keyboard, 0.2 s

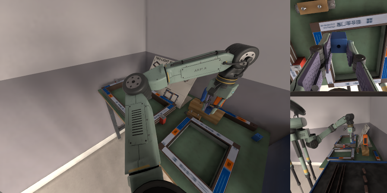R 315 335 340, 1 100 0, 55 -1 -83, 24. Base. Camera 506, 0 61 79, 100 0 0

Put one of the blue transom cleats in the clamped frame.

> a40 w24 q1 x24
